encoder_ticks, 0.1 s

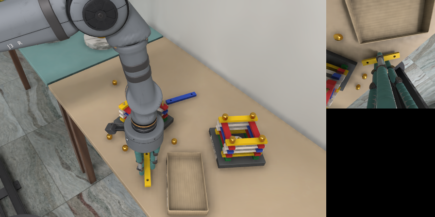R joints 32 -8 70 101 -2 10 -22, 518 -227 29, 1 0 -100, -9 -100 0, 27. Torso joints 864. Camera 256 -592 760, 45 51 -73, 78 -63 4
2413,1953,2840,3199,2020,2164,1803,27,864

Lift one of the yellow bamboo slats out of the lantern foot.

2413,1955,2868,3184,2017,2146,1807,19,864
